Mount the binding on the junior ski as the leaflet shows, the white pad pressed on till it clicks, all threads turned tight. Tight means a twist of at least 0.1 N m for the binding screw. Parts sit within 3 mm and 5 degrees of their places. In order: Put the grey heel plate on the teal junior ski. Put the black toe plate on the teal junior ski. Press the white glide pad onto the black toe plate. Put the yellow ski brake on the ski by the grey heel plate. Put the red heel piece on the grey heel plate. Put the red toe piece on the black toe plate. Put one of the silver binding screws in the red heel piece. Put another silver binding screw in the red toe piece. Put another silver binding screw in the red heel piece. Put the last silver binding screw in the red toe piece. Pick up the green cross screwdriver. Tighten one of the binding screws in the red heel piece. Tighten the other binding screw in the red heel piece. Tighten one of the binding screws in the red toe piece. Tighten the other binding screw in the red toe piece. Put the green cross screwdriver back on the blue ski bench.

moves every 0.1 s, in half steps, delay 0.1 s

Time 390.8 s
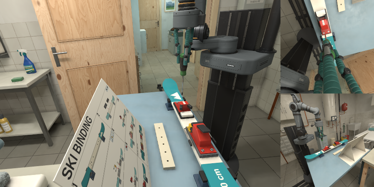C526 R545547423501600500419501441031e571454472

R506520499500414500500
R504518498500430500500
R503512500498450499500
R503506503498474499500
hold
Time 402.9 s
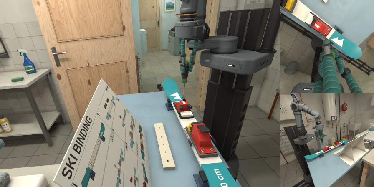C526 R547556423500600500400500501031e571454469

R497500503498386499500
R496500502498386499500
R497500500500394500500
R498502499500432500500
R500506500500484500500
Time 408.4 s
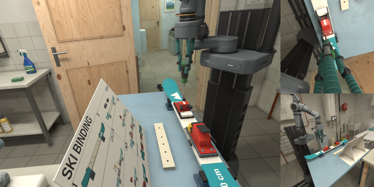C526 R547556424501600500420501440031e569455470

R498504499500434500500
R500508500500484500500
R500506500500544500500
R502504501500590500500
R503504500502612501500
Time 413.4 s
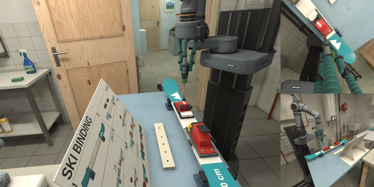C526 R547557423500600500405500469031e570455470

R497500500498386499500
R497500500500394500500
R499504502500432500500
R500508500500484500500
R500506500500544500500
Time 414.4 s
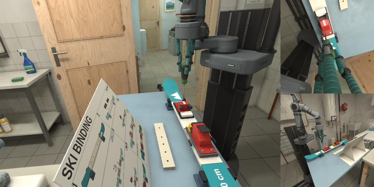C526 R547557423500600500407500462031e570455469

R501504498500616500500
R501504498500616500500
R501504498500618500500
R501504496500618500500
R500504497500616500500
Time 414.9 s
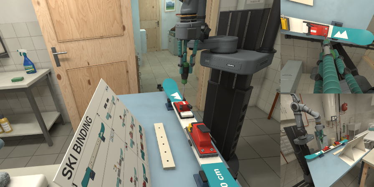C526 R547557423500600500423500563031e571455469

R500504497500616500500
R500504497500616500500
R500504497500616500500
R500504497499616502500
R498504499499618502500e504500495
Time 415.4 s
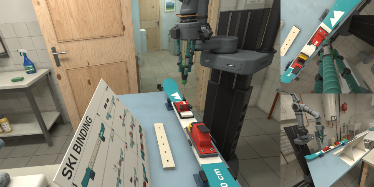C526 R547557422500600501518499598031e572454466

R497504497500618500500
R496504499500616500500
R498504499499616502500
R500504500500616503500
R500504500499616502500
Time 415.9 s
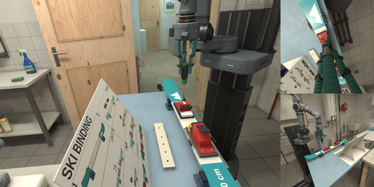C526 R546557423501600501595499531031e574454464

R497504500500610500500
R498504499500570500500
hold
hold
hold
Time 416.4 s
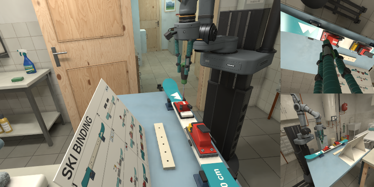C526 R546557423500600501592500460031e577454462

R500500500
R500496500499496502500e497500510
R501496498500458500500e490500512
R500496497498418499500
R500498497497400497500
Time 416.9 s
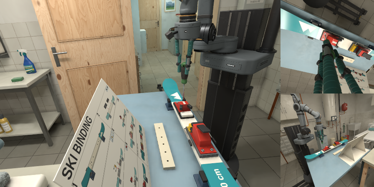C526 R546557423500600501596500472031e576454463

R501500498498396499500
R503500500498396499500
R503500500498396499500
R503500500498396499500
R503500500498396499500
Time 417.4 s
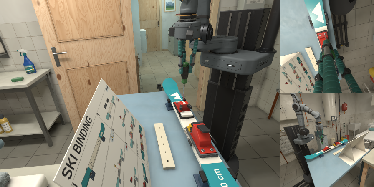C526 R547557422500600501571500570031e573454466

R503500500498396499500
R502500501498396499500
R502500501498396499500
R502500501498396499500
R502500501498396499500
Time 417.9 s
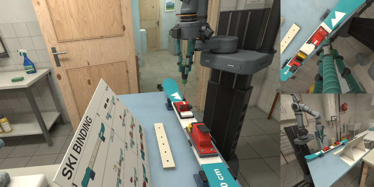C526 R547557423500600500491500600031e572454468

R502500501500396497500
R500500503500396497500
R500500503498402499500
R500508503500438500500
R500514500500486500500
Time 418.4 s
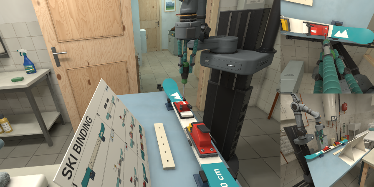C526 R547557423501600500413500549031e571455469

R501512498501542498500
R500512497501586498500
R500512497501606498500
R500512497500610500500
R501512498500612500500e500500497
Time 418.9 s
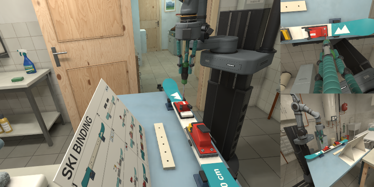C526 R547557423500600501441500581031e571454467

R500512497500612500500
R498512499498610499500
R498512499498610499500
R498512499500612500500
R498512499500612500500
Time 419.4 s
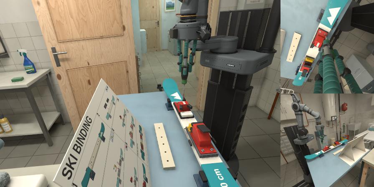C526 R547557423500600501547500588031e573454466

R498512499500610500500
R498512499500602500500
R498512499498566499500
R498512499498526499500
hold
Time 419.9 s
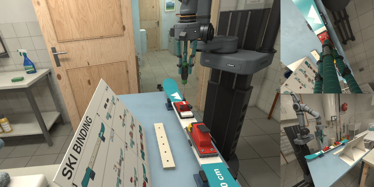C526 R546557422500600501595500531031e574454464

hold
R500512500500536500500
R500512500500570500500e501500498
R500512500500582500500
R499510502500578500500
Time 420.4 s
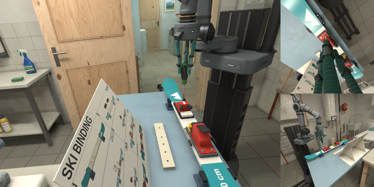C526 R546557422500600501600500506031e575454464

R499510502500550500500
R500510500500522500500
hold
hold
R500498500500498497500
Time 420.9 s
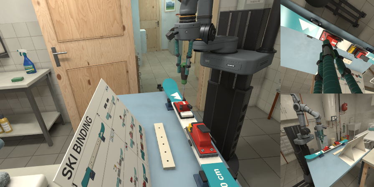C526 R546558423500600500596500471031e576454463

R500484500500488500500
R503462497500476503500
R505448494501464508500
R505452488501444514500
R504464483505424519500
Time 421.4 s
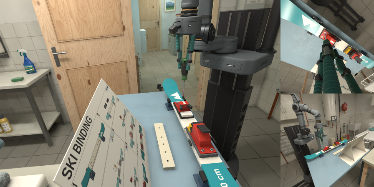C526 R547549422496600500600504493031e580454469

R504482480509416523500
R507494479512414523500e495500512
R507500479515414523500e478498508
R504500483519416521500e473498501
R504500483522418521500e478498492
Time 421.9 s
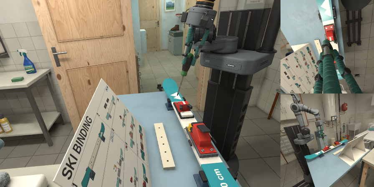C526 R548546417475597500577520561031e579454471

R508498481526420522500
R508498481529420524500
R508500481532420524500
R507500479538424523500
R505498481542426524500
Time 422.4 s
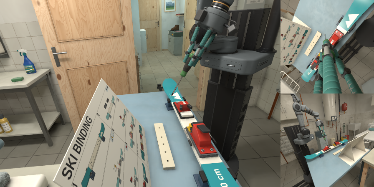C526 R550546411454589497501503600031e578454464

R507498479545428524500
R508498481546428525500
R507498482551430526500
R507498482554434526500
R508498481556438526500
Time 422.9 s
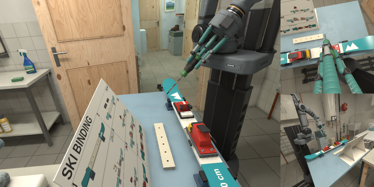C526 R552545406435576497444456570031e583454452

R507498479559440526500
R508496481562442525500
R507496482564444527500
R507498482566446526500e541520448
R507498482568450528500
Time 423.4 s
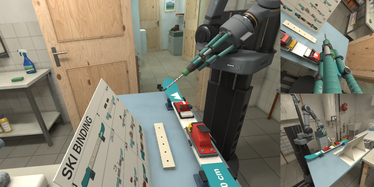C526 R554544401420560496440420498031e593457437

R507498482571454527500
R508496481574456527500
R509496479575460528500
R508496481575462528500
R508498484578468528500e551534448
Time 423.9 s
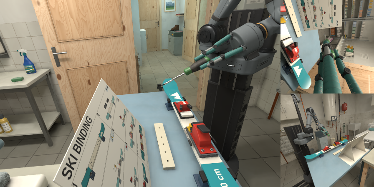C526 R556544396409541495476437426031e607463422

R510504482581470528500e552540447
R509516479581474528500e559550435
R508530481581478528500e563564427
R508556484576482527500e568590421
R507578485567486522500e568610421
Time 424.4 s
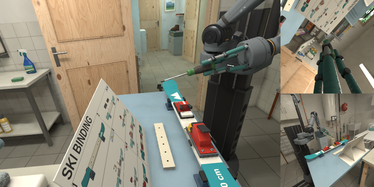C526 R558547391402521495504497400031e619475408

R506596489551492514500e560616425
R506604492535496508500
R504606495525496505500
R500608497520496504500
R500602497516498503500
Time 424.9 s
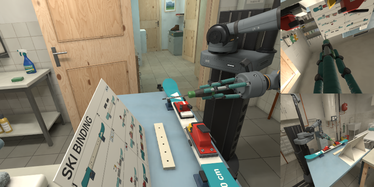C526 R559572388400508494508541409031e634507390

R503594497513500500500
R501572498507500498500
R500550500
R500526500
R500506500501498498500
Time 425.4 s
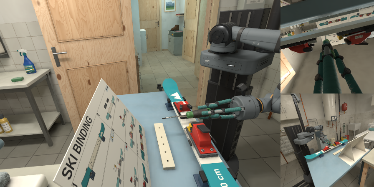C526 R559595388400507495508550414031e637532386

hold
hold
R499512502500500503500
R497522503499500504500
R499522502
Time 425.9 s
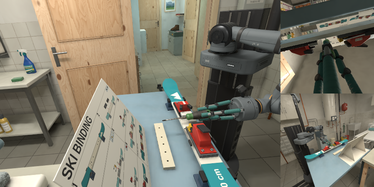C526 R559597388400506494508550414031e637535386

R500518500500500500515
hold
hold
hold
hold
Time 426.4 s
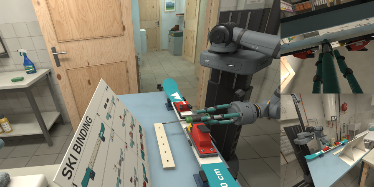C526 R559600388400505494508550414046e637538386

hold
hold
R500502500
hold
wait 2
R522498502
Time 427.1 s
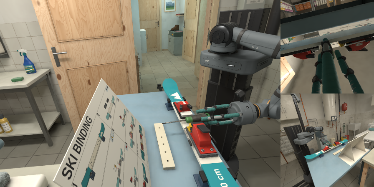C526 R559600388400506494508550414046e637538386

R546496504
R567488506
R571474515498500496500
R554446526496500492500
R529420537496502486500
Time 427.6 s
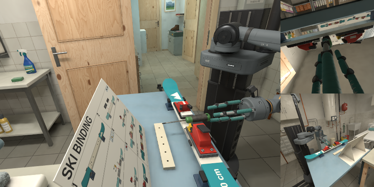C526 R573596390401508493510549414046e649534390

R514416540495504481500
R508424535494504476500
R501442527491504470500
R493458521491506464503e428370549
R489474514489508460500
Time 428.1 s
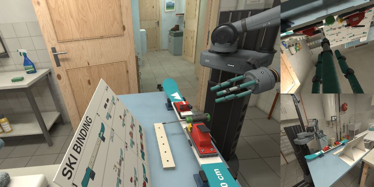C526 R576576400406534493521539410048e644492405

R484486507490510455500
R483494502490510453500e369404552
R483500499490512453500
R482504500490512453500e364442567
R483506496493512452503e370456569
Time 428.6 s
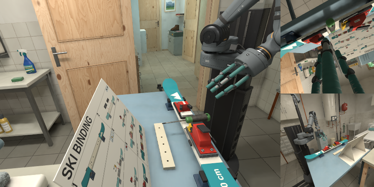C526 R572574400426568496525521406049e618471417

R482508493494514451500e383466559
R481510492496514452504
R479514488496514452500
R480516483496516452500
R476520475496516455500
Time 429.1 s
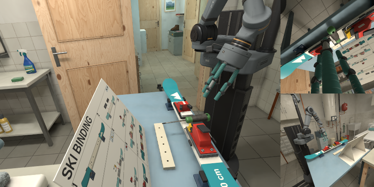C526 R567577398463593499518506402053e588461432

R471526469499514457500
R468534460499512463500
R467540455500510469500
R472536461499506479500
R479528472499504486500
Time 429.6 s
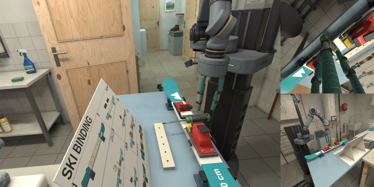C526 R558586387498600501507501400053e568468424

R492516488
R500506497
hold
hold
hold
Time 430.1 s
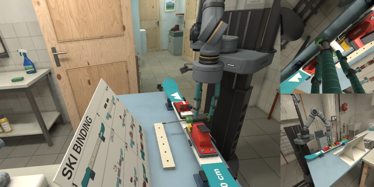C526 R557588386500600500506500400053e566470422

hold
R502514501
R503528503
R503534503
R502534501
R500532503
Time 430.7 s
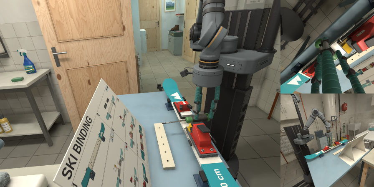C526 R557594386500600500506500400053e565473419

R500526503
R500514500
hold
hold
R502500501500498500481
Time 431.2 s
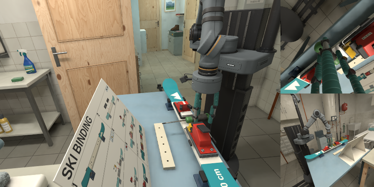C526 R557599386500600500506500400053e564475417

hold
R500500500
hold
hold
hold
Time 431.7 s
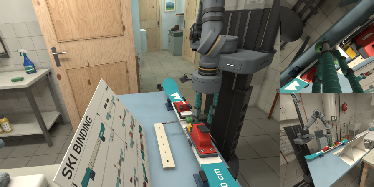C526 R558599386500600500507500400046e564475417

hold
hold
R500478500
R497454500
R492430504499504502500
